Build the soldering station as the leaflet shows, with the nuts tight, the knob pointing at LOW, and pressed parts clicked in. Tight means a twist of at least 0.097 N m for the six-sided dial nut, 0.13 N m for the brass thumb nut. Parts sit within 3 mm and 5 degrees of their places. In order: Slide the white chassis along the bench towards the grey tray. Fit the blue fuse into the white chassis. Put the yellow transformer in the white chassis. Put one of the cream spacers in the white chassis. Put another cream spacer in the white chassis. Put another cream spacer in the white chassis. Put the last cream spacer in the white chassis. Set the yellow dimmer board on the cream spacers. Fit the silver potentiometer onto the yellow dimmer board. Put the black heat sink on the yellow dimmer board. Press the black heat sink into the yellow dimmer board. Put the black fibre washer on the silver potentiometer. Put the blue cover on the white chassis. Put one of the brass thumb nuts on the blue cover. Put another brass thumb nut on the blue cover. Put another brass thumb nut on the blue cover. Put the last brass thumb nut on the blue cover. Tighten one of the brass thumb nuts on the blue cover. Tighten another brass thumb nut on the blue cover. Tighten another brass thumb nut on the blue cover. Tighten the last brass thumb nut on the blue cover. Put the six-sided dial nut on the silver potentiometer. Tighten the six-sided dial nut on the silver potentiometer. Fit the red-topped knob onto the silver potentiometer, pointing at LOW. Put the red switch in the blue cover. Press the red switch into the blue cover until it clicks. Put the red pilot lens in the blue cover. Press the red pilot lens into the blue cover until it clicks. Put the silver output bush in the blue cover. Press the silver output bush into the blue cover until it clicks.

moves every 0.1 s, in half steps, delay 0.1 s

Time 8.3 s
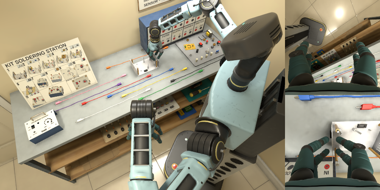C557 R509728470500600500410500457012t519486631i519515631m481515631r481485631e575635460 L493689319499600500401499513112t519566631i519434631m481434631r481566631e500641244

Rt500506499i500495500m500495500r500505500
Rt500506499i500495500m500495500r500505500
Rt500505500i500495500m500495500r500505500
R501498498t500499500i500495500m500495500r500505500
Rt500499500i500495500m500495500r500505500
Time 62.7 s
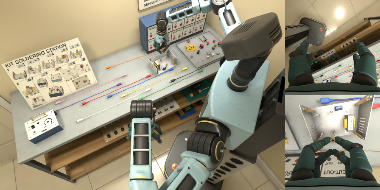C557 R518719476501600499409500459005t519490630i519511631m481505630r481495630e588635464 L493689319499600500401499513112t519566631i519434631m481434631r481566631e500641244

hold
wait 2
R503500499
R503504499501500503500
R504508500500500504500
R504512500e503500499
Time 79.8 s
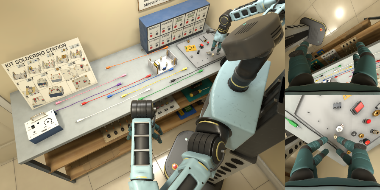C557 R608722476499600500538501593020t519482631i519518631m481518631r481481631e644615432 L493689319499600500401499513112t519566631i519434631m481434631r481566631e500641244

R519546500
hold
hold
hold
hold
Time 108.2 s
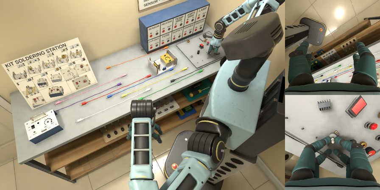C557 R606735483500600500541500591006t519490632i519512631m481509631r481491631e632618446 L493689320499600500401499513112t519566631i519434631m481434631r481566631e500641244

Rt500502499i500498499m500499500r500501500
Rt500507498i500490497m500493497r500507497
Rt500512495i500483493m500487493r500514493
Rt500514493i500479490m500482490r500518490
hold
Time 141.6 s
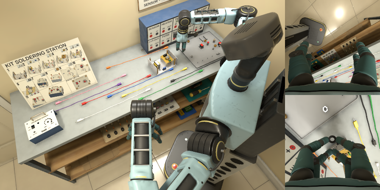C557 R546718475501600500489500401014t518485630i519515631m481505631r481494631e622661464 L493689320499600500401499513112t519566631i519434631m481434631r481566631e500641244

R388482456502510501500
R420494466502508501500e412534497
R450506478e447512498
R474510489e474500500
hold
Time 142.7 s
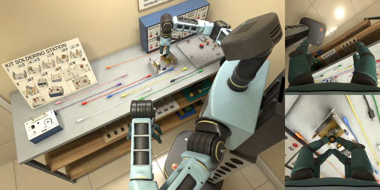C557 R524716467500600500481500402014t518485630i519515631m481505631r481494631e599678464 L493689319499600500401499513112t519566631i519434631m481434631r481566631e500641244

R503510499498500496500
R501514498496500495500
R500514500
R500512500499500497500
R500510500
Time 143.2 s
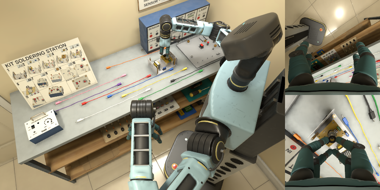C557 R524719467503600498481499402014t518485630i519515631m481505631r481494631e598678464 L493689319499600500401499513112t519566631i519434631m481434631r481566631e500641244

R501512498
R503512499
R503514499
R503514499
R501514498
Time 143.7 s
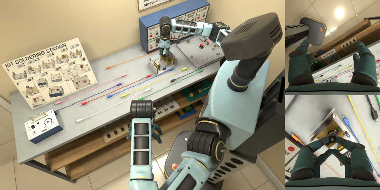C557 R524721467503600499481499402014t518485630i519515631m481505631r481494631e598679463 L493689319499600500401499513112t519566631i519434631m481434631r481566631e500641244

R501514498
R501514498
R503512499
R503508499
hold
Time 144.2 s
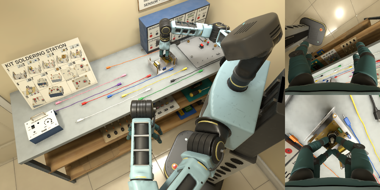C557 R524724467503600499481499402014t518485630i519515631m481505631r481494631e598680463 L493689319499600500401499513112t519566631i519434631m481434631r481566631e500641244

hold
Rt500506498i500490496m500490495r500509495
Rt500502499i500496498m500496498r500504498
Rt500499500i500501500m500501500r500499500
Rt500497500i500503500m500503500r500497500
Rt500495500i500505500m500505500r500495500
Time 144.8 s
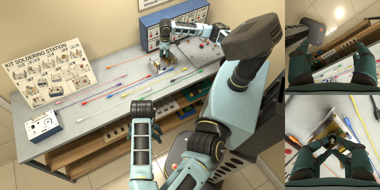C557 R524725467503600499481499402016t518484630i519516631m481506631r481493631e598680463 L493689319499600500401499513112t519566631i519434631m481434631r481566631e500641244

Rt500492500i500507500m500513500r500488500
Rm500513500
Rt500497500i500501500r500491500
R502498501t500499501r500493501
R502484501t500501501r500494501
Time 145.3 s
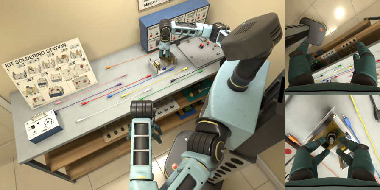C557 R524725467503600499481499402029t519477630i519523631m481519631r481484630e598680463 L493689319499600500401499513112t519566631i519434631m481434631r481566631e500641244

R502464501t500501500i500497499m500497499r500499500
R498436496500498500500t500505499i500492498m500491498r500507498
R489416488500494500500t500508497i500487496m500487496r500513496e478468510
R465416469500484500500t500501501i500502501m500503501r500497501e454462509
R438430448499472502500t500498501e432454507
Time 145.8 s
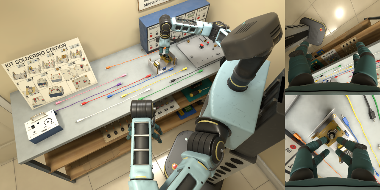C557 R523717467503600499482499402017t519482630i519515629m481514629r481486629e597678464 L493689320499600500401499513112t519566631i519434631m481434631r481566631e500641244

R407454423499458502500e403458496
R382474403501446503500t500499500i500502501m500501501r500498501e378468481
R363488387501436503500t500504499i500495499m500494499r500506499e364470465
R355494381500432504500t500502500i500498500m500499500r500502500e354474447
R358496383500434504500t500502500i500496499m500496499r500504499
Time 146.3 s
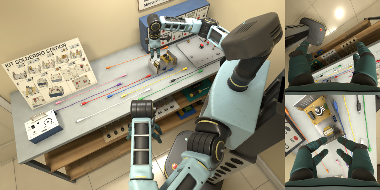C557 R505708452503600499511499401022t519481631i519519631m481518631r481482631e577670462 L493689320499600500401499513112t519566631i519434631m481434631r481566631e500641244

R368498390501440506500t500500501i500501501m500502501r500498501
R393498410501450506500
R420500431500462504500
R453500459500476504500m500501500r500499500
hold
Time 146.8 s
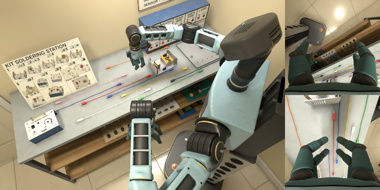C557 R480707433502600500548499412019t519482631i519518631m481517631r481482631e553667449 L492689319499600500401499513112t519566631i519434631m481434631r481566631e500641244

hold
hold
hold
R503500499
hold
hold
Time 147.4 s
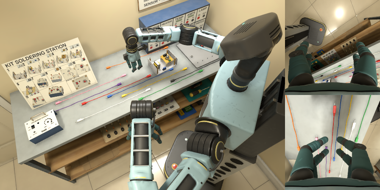C557 R477707430500600500552500415020t519482631i519518631m481518631r481482631e551666447 L492689319499600500401500513112t519566631i519434631m481434631r481566631e500641244

hold
R503500502
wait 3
B501501500
B503505500
B507511500
B512517500
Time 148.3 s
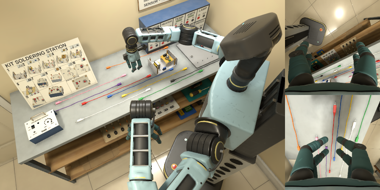C557 R476708430500600500552500415020t519482631i519518631m481518631r481482631e550666446 L492689319499600500401499513112t519566631i519434631m481434631r481566631e499641243

B517522500
R498500496 B521528500
B524533500
B527538500
B530542500
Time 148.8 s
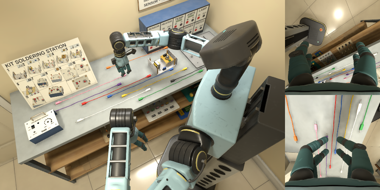C557 R459708422500600500552500415020t519482631i519518631m481518631r481482631e535666439 L475689311499600500401499513112t519566631i519434631m481434631r481566631e484641236

B533546500
B536550500
B538553500
B540555500
B541556501
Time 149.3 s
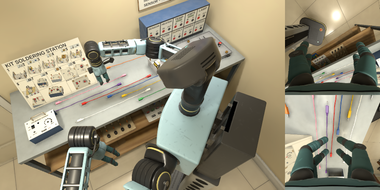C557 R430708407500600500552500415020t519482631i519518631m481518631r481482631e507666425 L445689296499600500401499513112t519566631i519434631m481434631r481566631e456641222

B541557501
B541558500
B542558500
B541557500
B540555500
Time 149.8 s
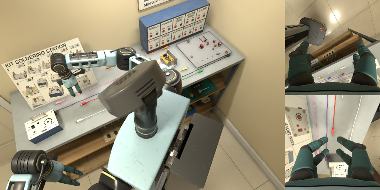C557 R395707389500600500552500415020t519482631i519518631m481518631r481482631e472666408 L410689278499600500401499513112t519566631i519434631m481434631r481566631e421641204

B539553500
B537550500
B534547500
B531544500
B528540500
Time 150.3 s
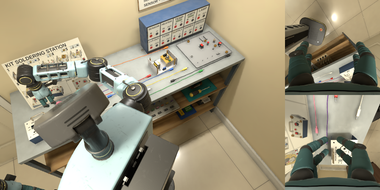C557 R364708374500600500552500415020t519482631i519518631m481518631r481482631e440666392 L379689263500600500401500513112t519566631i519434631m481434631r481566631e390641189

B525535500
B522530500
B518524500
B514519500
B509513500
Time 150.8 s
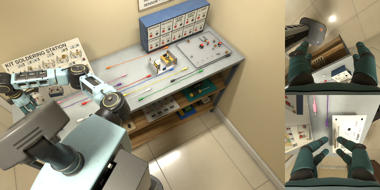C557 R345708364500600500552500415020t519482631i519518631m481518631r481482631e420666382 L360689254500600500401500513112t519566631i519434631m481434631r481566631e369641179

B505507500
hold
hold
hold
hold
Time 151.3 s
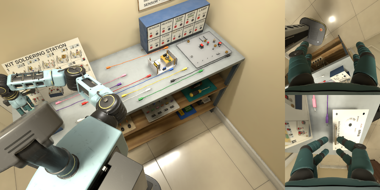C557 R343707363500600500552500415020t519482631i519518631m481518631r481482631e416666380 L358689253499600500401499513112t519566631i519434631m481434631r481566631e365641177

hold
R511506493
R521516489
R522530490500502500500
R517542492
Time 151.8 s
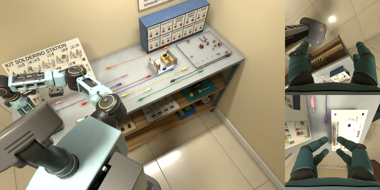C557 R344709362500600500552500415020t519482631i519518631m481518631r481482631e417667381 L358689252500600500401500513112t519566631i519434631m481434631r481566631e365641177

R509556496
R506562499
R504560500
R504552500
R504536500
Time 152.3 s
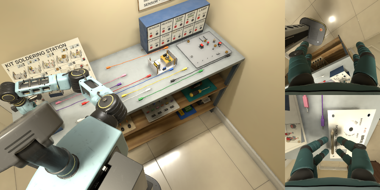C557 R345720361500600500552500414020t519482631i519518631m481518631r481482631e419672381 L358689252500600500401500513112t519566631i519434631m481434631r481566631e365641177

hold
hold
Rt500506500i500494500m500495500r500505500
hold
Rt500506500i500494500m500495500r500505500
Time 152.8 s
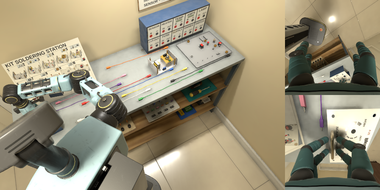C557 R345724361500600500552500414014t519485631i519516631m481516631r481484631e419674381 L358689252499600500401499513112t519566631i519434631m481434631r481566631e365641177

Rt500506500i500494500m500495500r500505500
Rt500506500i500494500m500495500r500505500
Rt500506500i500494500m500495500r500505500
Ri500494500m500495500r500505500
Rm500495500r500505500
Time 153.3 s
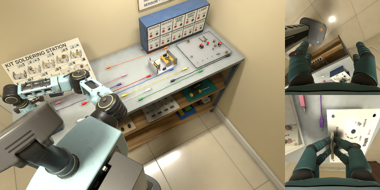C557 R345724361500600500552500414000t519494632i519508632m481509631r481491631e419674381 L358689252499600500401500513112t519566631i519434631m481434631r481566631e365641177

Rt500504498i500495497m500496498r500504498
Rt500506498i500493497m500495498r500505498
Rt500505498i500493497
Rt500505498m500495498r500505498
hold
R503498499
R509490489t500504498i500493497
R518478476
R536460447
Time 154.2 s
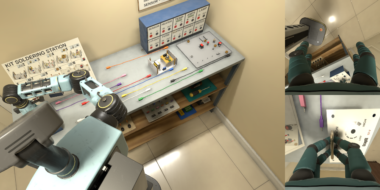C557 R346723361500600500552500414000t519495632i519507632m481506631r481493631e420674381 L358689252499600500401500513112t519566631i519434631m481434631r481566631e365641177

R551444421t500507497i500490495m500492496r500508496
R562432404500498500500t500512494i500482490m500484491r500516491e503488507
R562428404t500517491i500475485m500477486r500522487e494468506
R549426425e490448508
R535426451m500480488e489440507
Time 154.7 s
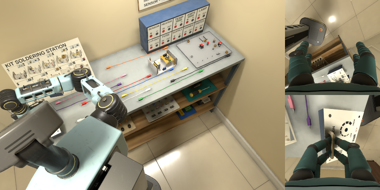C557 R354713347499600500552501415000t519497631i519505631m481503629r481497629e421672383 L358689252500600500401500513112t519566631i519434631m481434631r481566631e365641177

R529428476498494499500e497434512
R534434491498486499500e507440516
R560444498500466500500e529448530
R591454502500446500500e552454542
R617462505501430498500e572462552
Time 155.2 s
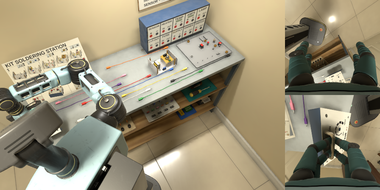C557 R361700341499600500558501419000t519497630i519505631m481504630r481496630e422661386 L358689252500600500401500513112t519566631i519434631m481434631r481566631e365641177

R631466506501422498500
R620474504499428497500
R597480504499442497500
R562486503499462497500
R532492501
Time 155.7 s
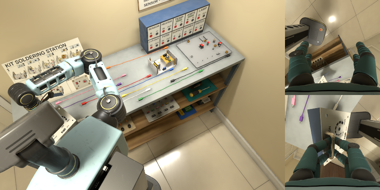C557 R383694341499600500588501453000t519497630i519505631m481504630r481496630e436656395 L358689252500600500401500513112t519566631i519434631m481434631r481566631e365641177

R514496500
hold
hold
hold
B498496497
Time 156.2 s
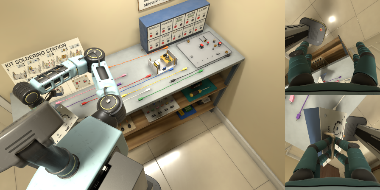C557 R387693342500600500592500461000t519497630i519505631m481504630r481496630e438656396 L358689252500600500401500513112t519566631i519434631m481434631r481566631e365641177

B493486488
B486472477
B480461468
B477455463
B477455463
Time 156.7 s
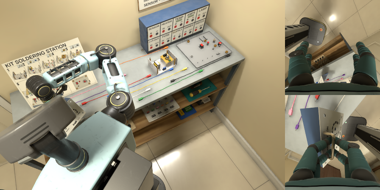C557 R401693352500600500589500455000t519498630i519505631m481504630r481496630e457656404 L366690265500600500402500519112t519566631i519434631m481434631r481566631e369640189

B480462468
B486474478
B494488490
B497491493
B494480485
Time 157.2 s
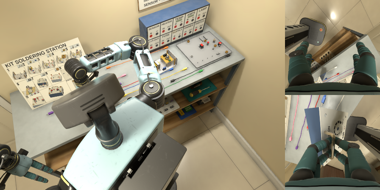C557 R427693368499600500585500447000t519498630i519505631m481504630r481496630e485656413 L384689285499600500404499529112t519566631i519434631m481434631r481566631e378641209

B489465473
B485455465
B483451462
B484454465
B488465473
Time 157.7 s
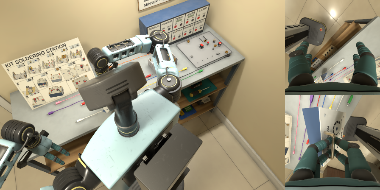C557 R452694385499600500579500438000t519498630i519505631m481504630r481496630e515656423 L400689306499600500408499538112t519566631i519434631m481434631r481566631e386640231

B494480485
B498491493
B498487489
B495472478
B492457468
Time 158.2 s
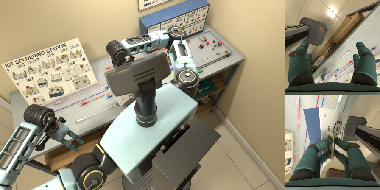C557 R466693392500600500575500433000t519498630i519505631m481504630r481496630e533656428 L409690317500600500410500544112t519566631i519434631m481434631r481566631e394641244

B490449462
B490450462
B492458469
B495472479
B498488490
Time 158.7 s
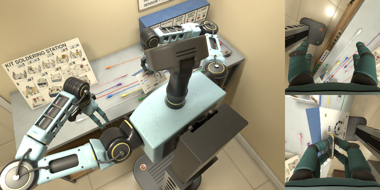C557 R503694411499600499565500424000t519498630i519505631m481504630r481496630e571656436 L437689344499600500417499556112t519566631i519434631m481434631r481566631e408641272

B499491492
B500479484
B499463473
B499452465
B498448462
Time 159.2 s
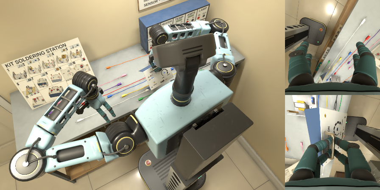C557 R514693416501600501561500420000t519498630i519505631m481504630r481496630e588656439 L444690353501600501420500560112t519566631i519434631m481434631r481566631e415641286

B499453465
B499464474
B499480485
hold
hold
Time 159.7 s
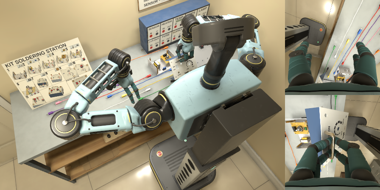C557 R547694430499600500551500414000t519498630i519505631m481504630r481496630e619656444 L471689376499600500428499569112t519566631i519434631m481434631r481566631e431642309

hold
hold
hold
hold
hold
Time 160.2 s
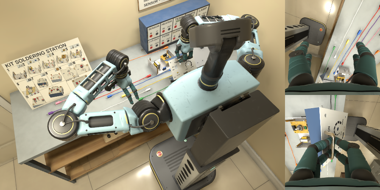C557 R546693430500600500551500414000t519498630i519505631m481504630r481496630e619656443 L469689375499600500428500569112t519566631i519434631m481434631r481566631e430641310

hold
R489498491
R481498486
R473498483
R471496482500498500500
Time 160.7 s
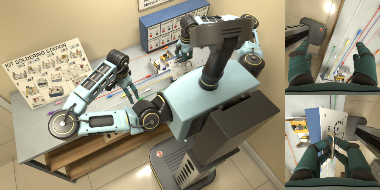C557 R544693429500600500551500414000t519498630i519505631m481504630r481496630e617656444 L469689375499600500428499569112t519566631i519434631m481434631r481566631e430641310

R478496486
hold
hold
hold
hold
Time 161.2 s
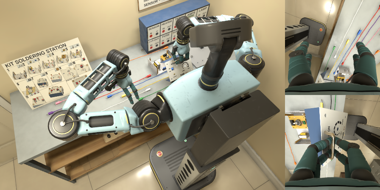C557 R540693427500600500552500415000t519498630i519505631m481504630r481496630e612656445 L469689375499600500428500569112t519566631i519434631m481434631r481566631e431641310

R497500508
R491502518
R482506536500498500500
R474510552500496500500
R468514567500494500500
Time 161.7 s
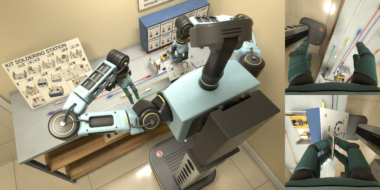C557 R539694429500600500552500415000t519498630i519505631m481504630r481496630e612656445 L469689375499600500428499569112t519566631i519434631m481434631r481566631e430641310

R464516577502494501500
R464514577502494501500
R466514573
R473510559503496499500
R480508544
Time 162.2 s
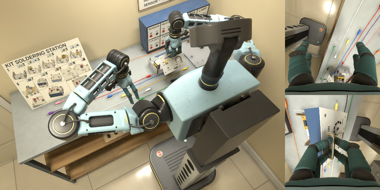C557 R532697444500600499555499417000t519498630i519505631m481504630r481496630e607658445 L469689375499600500428499569112t519566631i519434631m481434631r481566631e430641310

R489502526
hold
hold
hold
R503498499
